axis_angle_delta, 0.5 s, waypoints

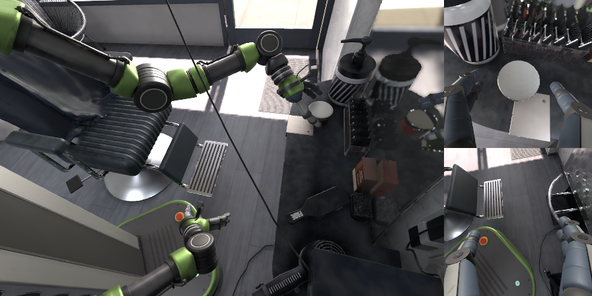R 303 -18 546, 40 50 -77, 76 -65 -2, 126, tips 0 -75 146, 12 74 147, -12 74 147. L 745 53 786, 60 -38 -70, -54 -84 0, 111, tips 0 64 146, 12 -64 147, -12 -64 147. Camera 352 -323 1334, 11 56 -82, 92 -38 -14

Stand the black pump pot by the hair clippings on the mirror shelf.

right position: 0.0 0.0 0.0; rotation: 0.87 0.15 0.48 0.4
left position: 2.9 3.2 6.7; rotation: -0.23 -0.60 0.77 18.3; gripper: 12.2; thumb: 0.0 0.6 0.0; index: 0.0 -0.5 0.0; middle: 0.0 -0.5 0.0
